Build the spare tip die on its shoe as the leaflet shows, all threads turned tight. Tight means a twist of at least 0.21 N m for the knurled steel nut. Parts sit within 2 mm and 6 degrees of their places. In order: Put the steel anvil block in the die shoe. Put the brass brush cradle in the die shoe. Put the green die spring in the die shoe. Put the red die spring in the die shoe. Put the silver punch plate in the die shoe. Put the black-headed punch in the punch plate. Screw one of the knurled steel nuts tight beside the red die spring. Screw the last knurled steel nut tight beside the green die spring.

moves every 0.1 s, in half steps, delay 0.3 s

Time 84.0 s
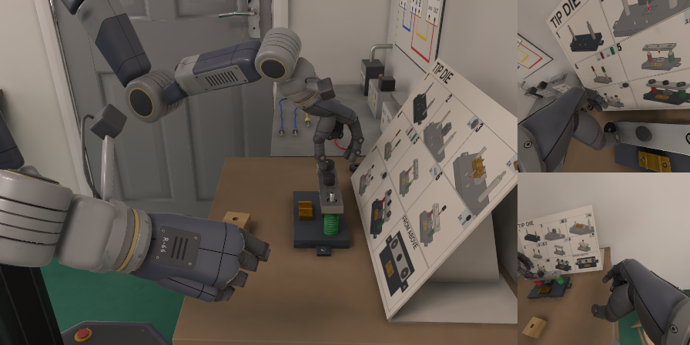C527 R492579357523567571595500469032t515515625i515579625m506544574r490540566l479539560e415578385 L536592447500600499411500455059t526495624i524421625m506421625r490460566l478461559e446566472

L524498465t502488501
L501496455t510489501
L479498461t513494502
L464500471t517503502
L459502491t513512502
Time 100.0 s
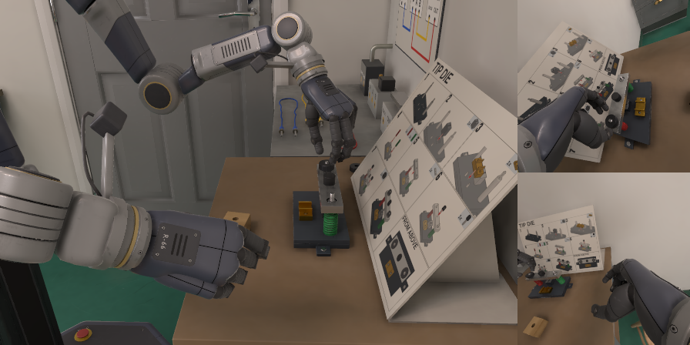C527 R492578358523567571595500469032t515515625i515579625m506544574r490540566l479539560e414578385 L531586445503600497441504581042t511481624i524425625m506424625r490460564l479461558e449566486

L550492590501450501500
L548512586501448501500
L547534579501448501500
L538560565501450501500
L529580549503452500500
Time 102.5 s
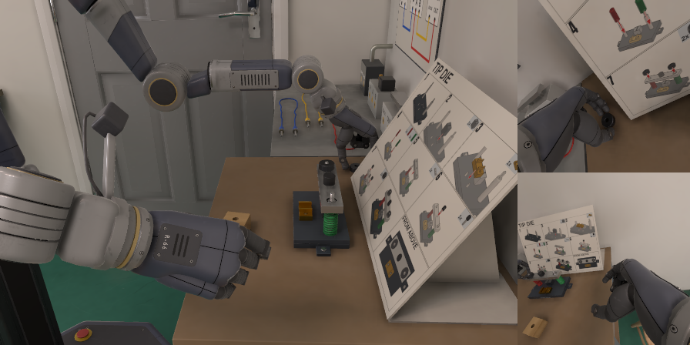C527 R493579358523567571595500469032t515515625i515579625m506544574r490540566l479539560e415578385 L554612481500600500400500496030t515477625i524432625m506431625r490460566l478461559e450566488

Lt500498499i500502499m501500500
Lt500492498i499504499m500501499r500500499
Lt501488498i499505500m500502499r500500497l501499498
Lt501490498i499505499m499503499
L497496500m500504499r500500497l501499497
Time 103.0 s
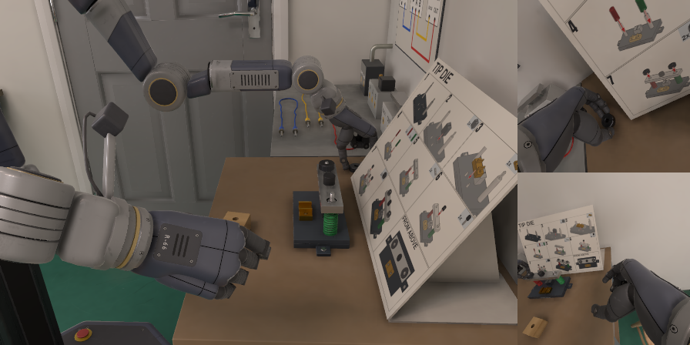C527 R493579358523567571595500469032t515515625i515579625m506544574r490540566l479539560e415578385 L554612481500600500400500496026t515476625i524435625m507435625r490460566l478461559e450566488

L497482500t501491498m500504498r500500497
L499464499499498501500i499506498r500500497l500500498
L497438494500496500500t501490498r500500497l500500498
L495418487500492500500r500500497l500500498
L489408473500490500500t501488497m500504498l500499498
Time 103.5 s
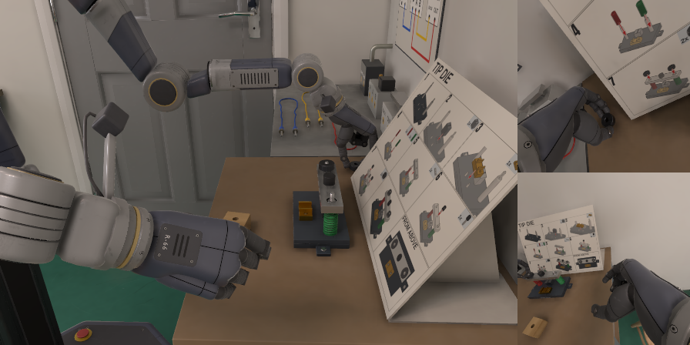C527 R493579358523567571595500469032t515515625i515579625m506544574r490540566l479539560e415578385 L554610481500600500400500495024t515474624i524435626m506435625r490460561l479460556e450566488

L483412460500488500500i499507499r500499498l500499498
L478426441500486500500l500499498
L473442426500486500500
L469462416500486500500i499507498m499505499r499499499l500499499
L466478411500484500500
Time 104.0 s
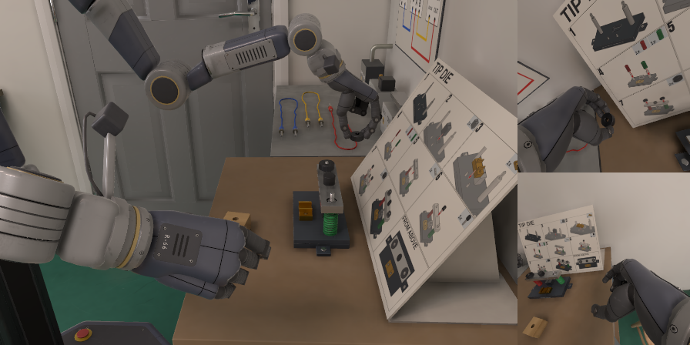C527 R493579358523567571595500469032t515515625i515579625m506544574r490540566l479539560e415578385 L551589474500600500401500486024t515473624i524435626m506435624r490459558l478459552e452564485

L464488406500484500500
L466492405500484500500t502488497r500499499
L466494405499484501500
L464494406499484501500e509480459
L466496408500486500500
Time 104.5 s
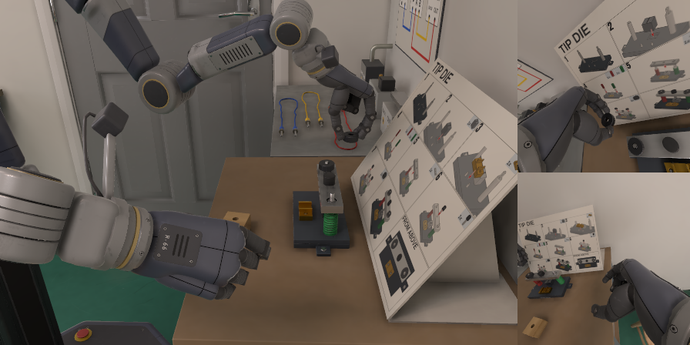C527 R493579358523567571595500469032t515515625i515579625m506544574r490540566l479539560e415578385 L543581449501600500404501472023t515473624i524435626m506436625r490458557l478458551e452562475

L467500409500488500500
L467510415500488500500
L471522426500490500500
L480528451
L489528479499498501500
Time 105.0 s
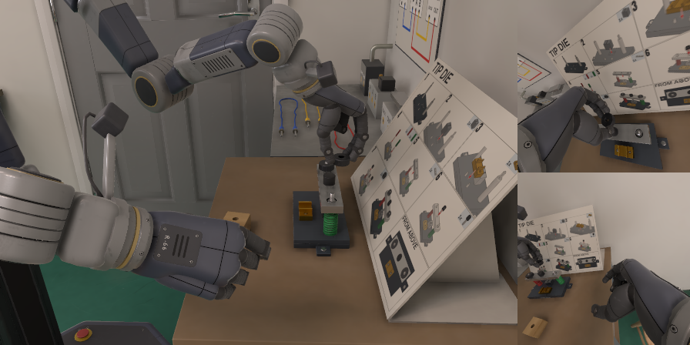C527 R493579358523567571595500469032t515515625i515579625m506544574r490540566l479539560e415578385 L534581423500600500409500459023t516473624i524435626m506436625r490458556l478458551e453557463

L496520496
hold
L499498501499500499500
hold
L497498503t500488497r500499500
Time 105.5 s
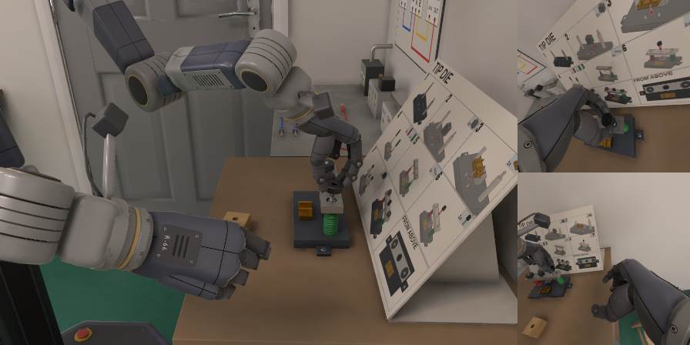C527 R493579358523567571595500469032t515515625i515579625m506544574r490540566l479539560e415578385 L530587414500600500411500455023t516473624i524435626m506436625r490458556l478458551e452555456

hold
hold
L496498504
L493498504
L494500503
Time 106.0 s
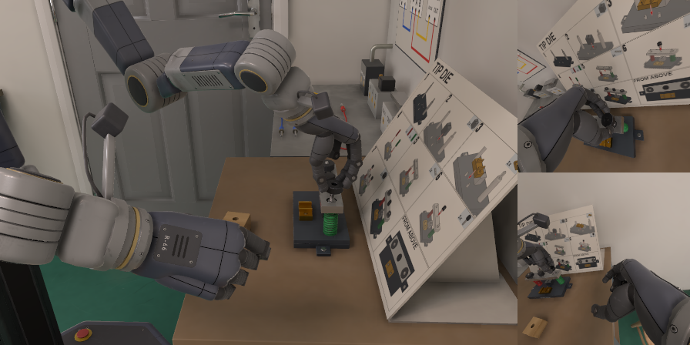C527 R493579358523567571595500469032t515515625i515579625m506544574r490540566l479539560e415578385 L530587414500600500411500455023t515473624i524435626m506436625r490457556l478458551e452555456

L497502500
L499506501
L499508501
L497510503
L497510503
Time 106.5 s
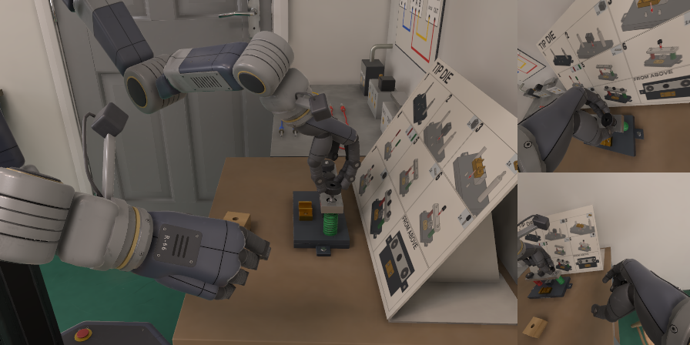C527 R493579358523567571595500469032t515515625i515579625m506544574r490540566l479539560e415578385 L530588414500600500411500455023t515473624i524435626m506436625r490457556l478458551e451556457

L497510503
L497508503499502499500
L500504503500516497500
L500504503500536500500
L499498501500498500500
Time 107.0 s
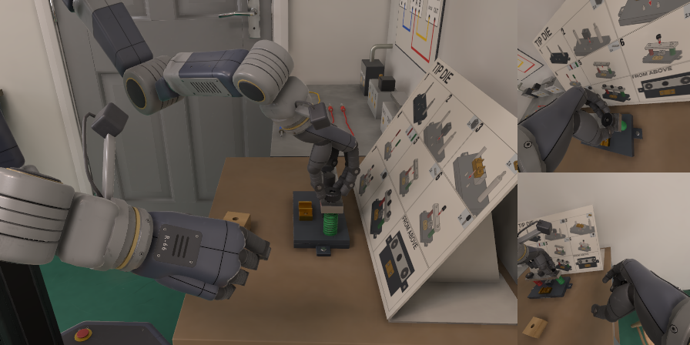C527 R493579358523567571595500469032t515515625i515579625m506544574r490540566l479539560e415578385 L530591414500600500411500455023t515474624i524435626m505436625r490457556l478458551e451557457

hold
L499500501
hold
hold
hold
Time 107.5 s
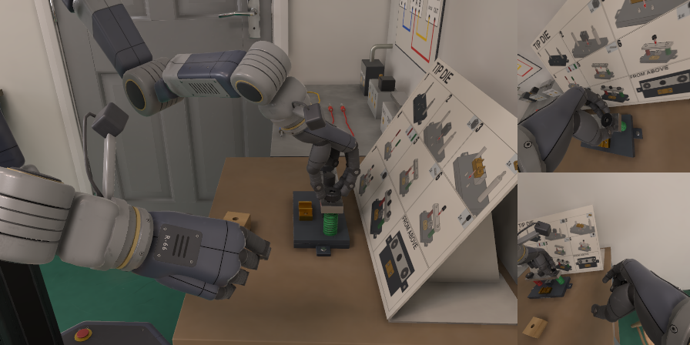C527 R493579358523567571595500469032t515515625i515579625m506544574r490540566l479539560e415578385 L530591414501600500409501459023t514474624i524435625m505436625r490457556l478458551e450557458

L500500503500534500500
L500500503500566500500t503488497i499507498
L499500501500560500500
L499500501500536500500
L499500501499516499500
L499500501499506499500
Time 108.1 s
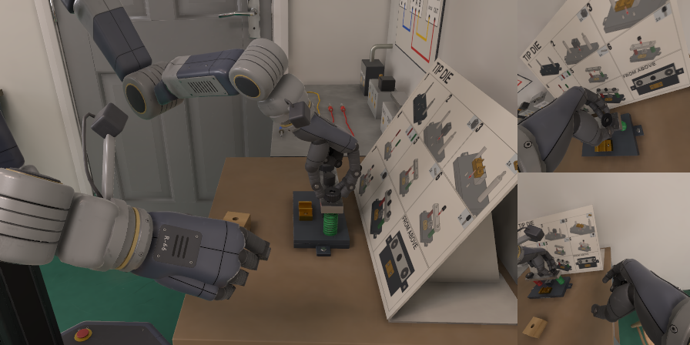C527 R492579358523567571595500469032t515515625i515579625m506544574r490540566l479539560e415578385 L530591414501600499402501482023t515474624i524435625m505437625r490457556l478458551e448561463

hold
hold
Lt500488497m501503499
hold
hold
L500500500501494501500t500494499i499504499m500501499
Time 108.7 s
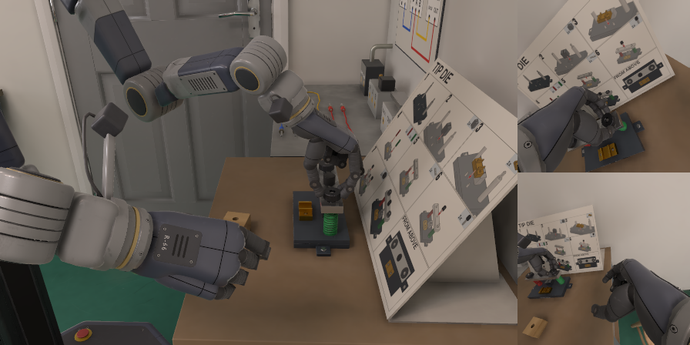C527 R493579358523567571595500469032t515515625i515579625m506544574r490540566l479539560e415578385 L530591414501600499400501499023t516474624i524435625m505437625r490457556l478458551e447563466

L501502499503486503500t501500500i499500500m499500500
L504502501501478501500t501501500i500498500m499499500
L507504501500470500500t501502500i500497500m500497500
L510502504500466500500t501502500i500495500m500496500
L510500507500464500500t501505499i500491500m500491500r500501502l500501501
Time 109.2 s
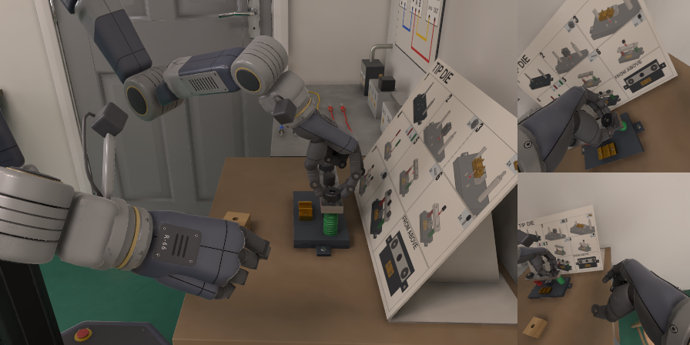C527 R492579358523567571595500469032t515515625i515579625m506544574r490540566l479539560e415578385 L530591414500600500400500494025t515475625i523435625m506436625r490457556l478458551e448562465

L509500508500464500500t501508499i500489500m500487501r500500504l501502505
L507500510500466500500t501506499m501490501r500501504l500501503
L506500522500478500500t501504500r500501503l501502503
L507498534t501501500r500503504l501502503
L517498538t500497500m500499500r500502504
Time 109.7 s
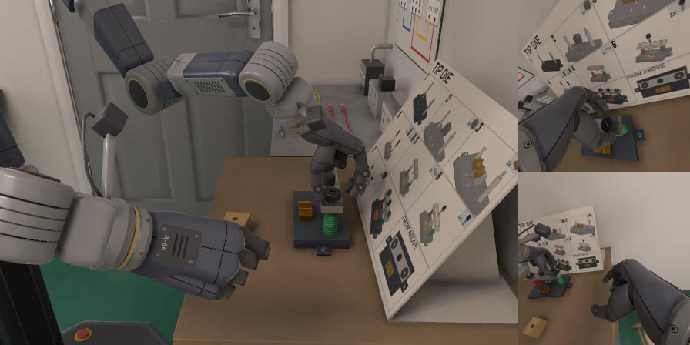C527 R493579358523567571595500469032t515515625i515579625m506544574r490540566l479539560e415578385 L532592415499600500407500464046t515486624i523425625m505426625r490458558l478459553e451557459

L529498530t499493500r500501504
L537498510t501490500r500500502l500500501
L539498485t504489501r500500502l500500501
L523498464t507491501
L500498453t509495501l500499501
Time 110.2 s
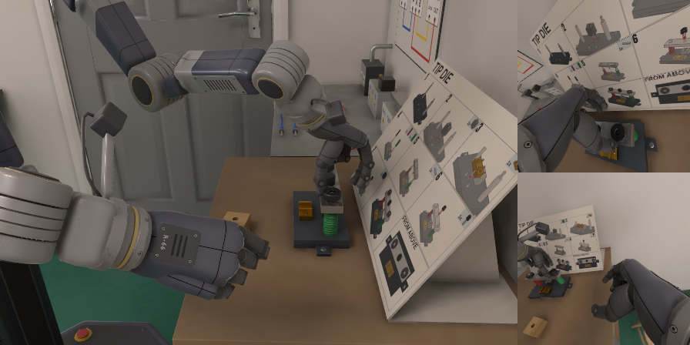C527 R492579358523567571595500469032t515515625i515579625m506544574r490540566l479539560e415578385 L536592422499600501411499455060t512495624i523421625m506421626r490460564l479462558e453556460

L475498463t508501501
L461500483t505506501
L459500503t501508501
L465502520500500500500t497510500
L478502532t493509500
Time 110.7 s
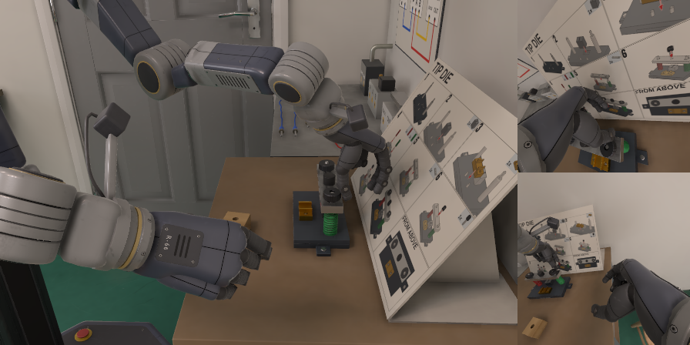C527 R493579357523567571595500469032t515515625i515579625m506544574r490540566l479539560e415578385 L540592414499600500411500455042t518478624i523421625m506421626r490460566l479461559e457549454

L491502539t492507500
L510502539t491500500
L527500533t490493500
L539500511t492488500
L541498486t498485500
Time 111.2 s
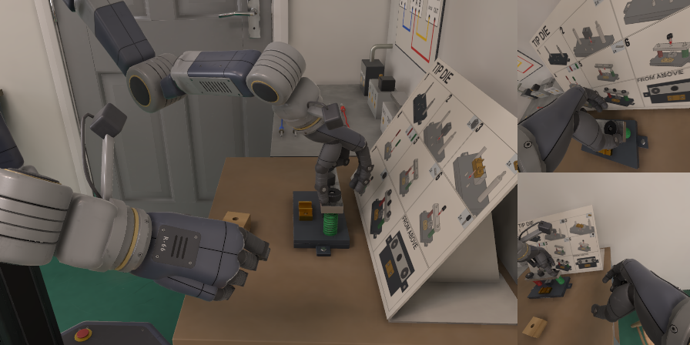C527 R492579357523567571595500469032t515515625i515579625m506544574r490540566l479539560e414578385 L534592418500600500411500454060t523496624i523421625m506421626r490460566l479461559e452556458

L521496465t504489500
L500498456t508493500
L476498464t508500500
L461500480t508506501
L458502499t504512502
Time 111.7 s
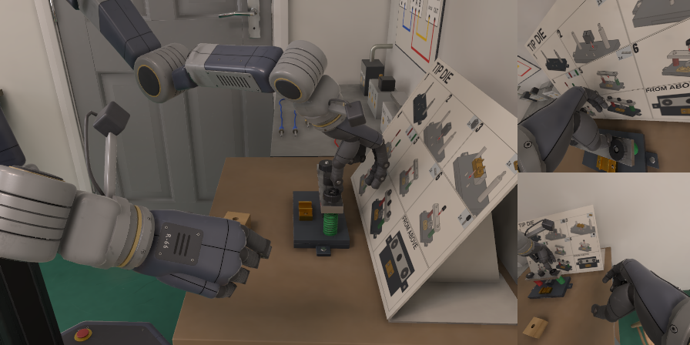C527 R493579358523567571595500469032t515515625i515579625m506544574r490540566l479539560e415578385 L542592419499600500411499454047t507482623i523421625m506421626r490460566l479461559e457550457

L462504517t499516502
L473506532t493517502
L489504541t491514501
L510502542t490505500
L527500533t489496500
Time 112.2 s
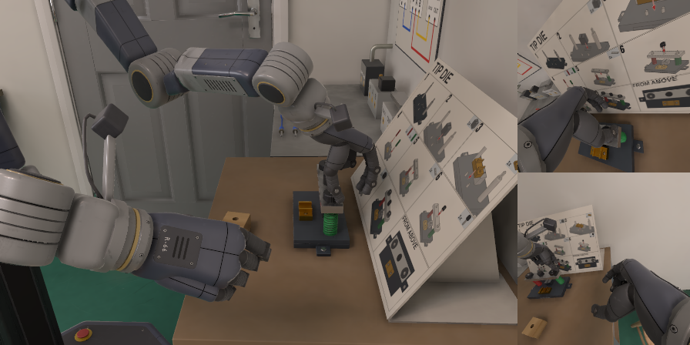C527 R493579357523567571595500469032t515515625i515579625m506544574r490540566l479539560e415578385 L536592414500600499411500454044t526480624i523421625m506421626r490460566l479461559e454553456

L537500510t493491500
L539498485t498488500
L520498464t503490500
L499498455t509493501
L475500463t510500501
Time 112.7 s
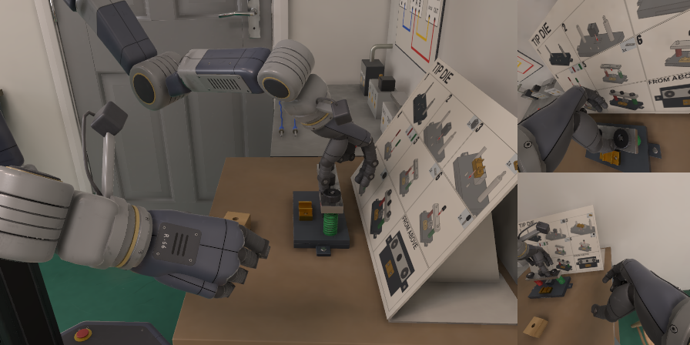C527 R492579358523567571595500469032t515515625i515579625m506544574r490540566l479539560e415578385 L539592422499600500411500454060t508496624i523421625m506421626r490460566l479461559e454554459

L458502480t510507502
L458502499t506512502
L462504517t500516502
L473504532t494516501
L489504541t492511500
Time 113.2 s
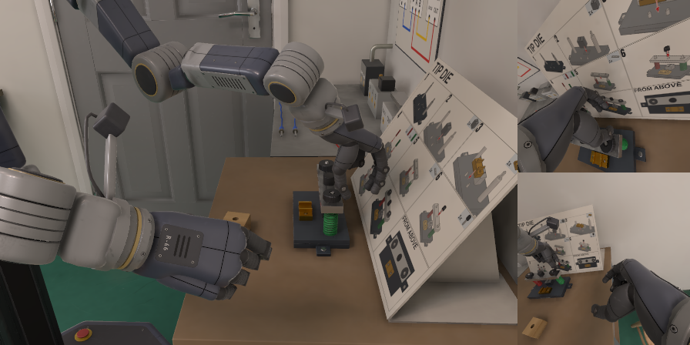C527 R493579358523567571595500469032t515515625i515579625m506544574r490540566l479539560e415578385 L539592414500600500411500455038t518473623i523421625m506421626r490460566l479461559e456550455

L510504542t491503499
L527502530t491496499
L536500509t494491500
L536496485t499490500
L521496465t505490501
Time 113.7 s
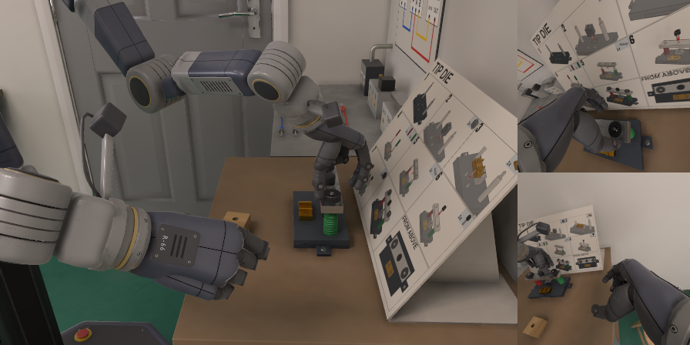C527 R492579358523567571595500469032t515515625i515579625m506544574r490540566l479539560e414578385 L535592420500600500411500454064t517499624i523421625m506421626r490460566l479461559e452556459

L500498456t510493501
L478498463t512499501
L461500480t511506501
L458502499t506511502
L462504514t500515502
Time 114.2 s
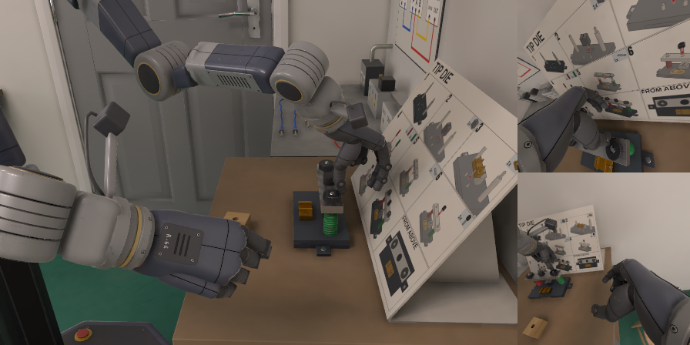C527 R493579358523567571595500469032t515515625i515579625m506544574r490540566l479539560e415578385 L542592417500600500411500455044t508479623i523421625m506421626r490460566l479461559e457549455

L477504516t494515501
L488504513t493511500
L496500507t492504500
Lt492500500
Lt493497500
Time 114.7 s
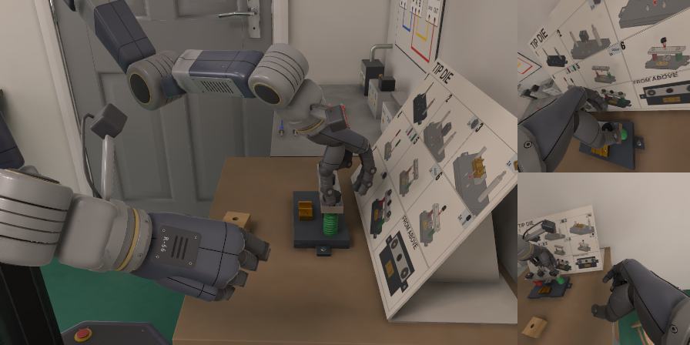C527 R492579357523567571595500469032t515515625i515579625m506544574r490540566l479539560e415578385 L534592415500600500411500454053t524489625i523421625m506421626r490460566l479461559e453554456

Lt495495500
Lt497494500
Lt499493500
Lt500492500
Lt500492500
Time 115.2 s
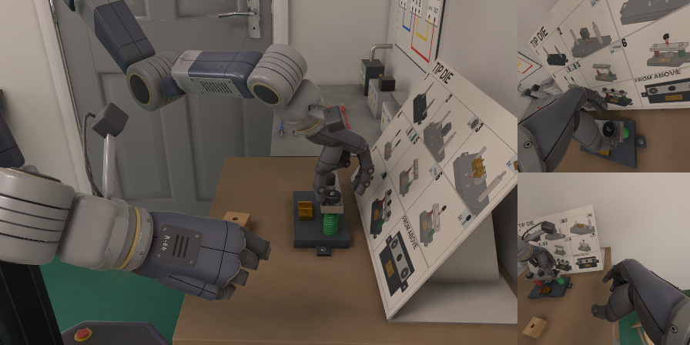C527 R493579357523567571595500469032t515515625i515579625m506544574r490540566l479539560e415578385 L534592415500600500411500455058t513493624i523421625m506421626r490460566l479461559e453554457

Lt501491499
L500498508t501490499
L499498521t502490499
L503498532t501489500
L517498535t500487499
L532496527
L538498506t504488500
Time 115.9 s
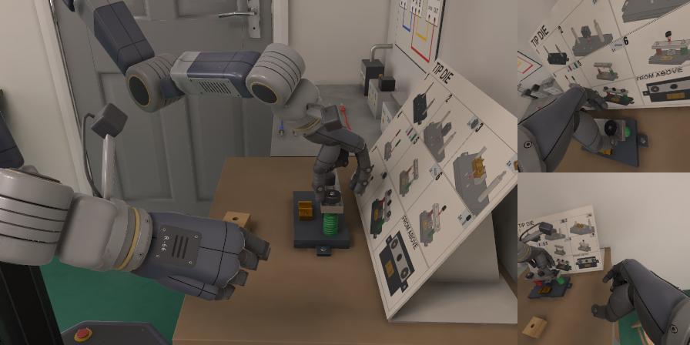C527 R492579357523567571595500469032t515515625i515579625m506544574r490540566l479539560e415578385 L533593417499600500411500455057t515492624i523421625m506421626r490460566l479461559e452556458

L533498482t504495500
L516498466t501503501
L494498462t500506501
L476496472t500506501
L463500487t499507501
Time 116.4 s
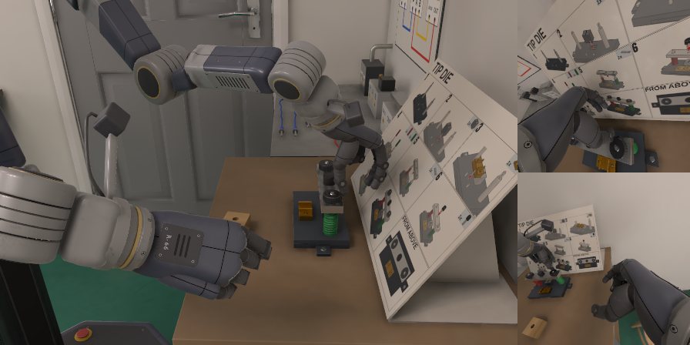C527 R493579358523567571595500469032t515515625i515579625m506544574r490540566l479539560e415578385 L542592419499600500411499455043t515479624i523421625m506421626r490460566l479461559e456552458

L456500494t497510500
L459502503t494511500
L478500515t493509500
L498498526t496503500
L504500531t500498500
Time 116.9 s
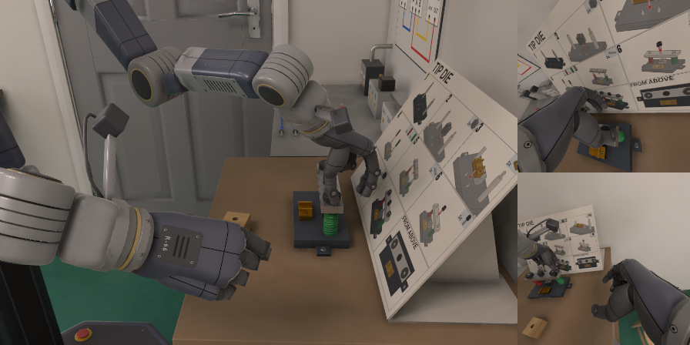C527 R493579357523567571595500469032t515515625i515579625m506544574r490540566l479539560e415578385 L535592413500600500411500454049t519485625i523421625m506421626r490460566l479461559e454552454

L504500534t501495500
L512498534t501492500
L519498532t501489500
L512498528t503488500
L493498516t504490500
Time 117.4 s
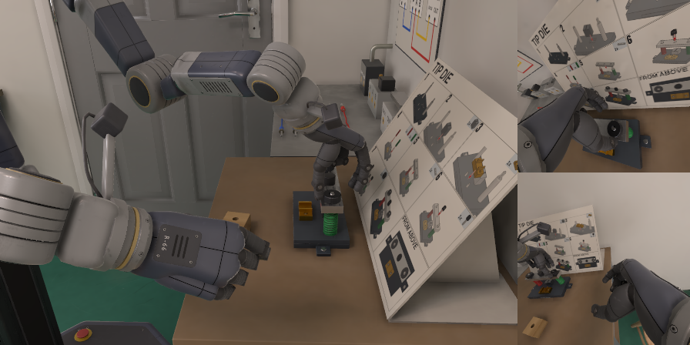C527 R492579357523567571595500469032t515515625i515579625m506544574r490540566l479539560e415578385 L534592419499600500411499455058t514494624i523421625m506421626r490460566l479461559e452556458

L471500492t501498500
L462498473t500502500
L476498458t500504500
L494498456t500503500
L502498474
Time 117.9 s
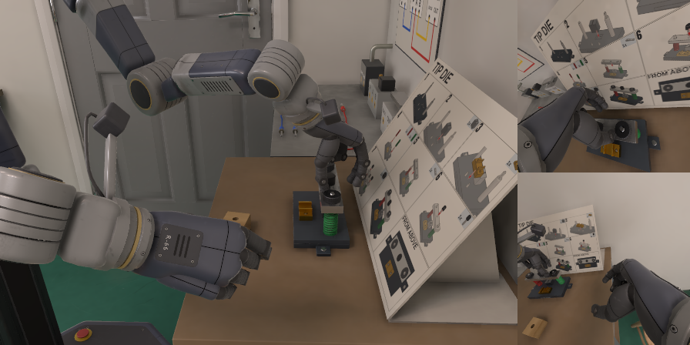C527 R493579358523567571595500469032t515515625i515579625m506544574r490540566l479539560e415578385 L533592421500600500411500455046t515482624i523421625m506421626r490460566l479461559e451558461

hold
L499498501
hold
L500498503
L510498507
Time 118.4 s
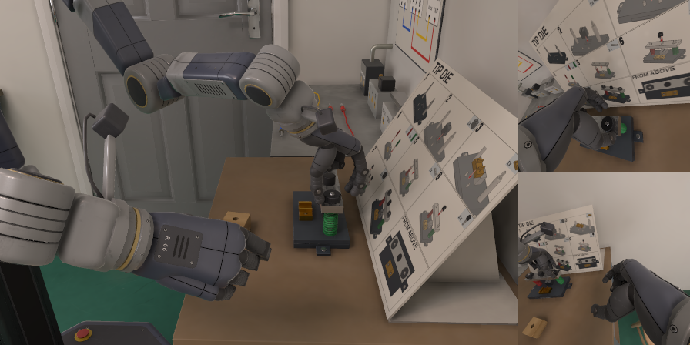C527 R493579357523567571595500469032t515515625i515579625m506544574r490540566l479539560e415578385 L531592414500600500411500455050t515485624i523421625m506421626r490460566l479461559e451556456

L516500515
L512500525
L507498534
L513500536t498492500
L520500535t498488500
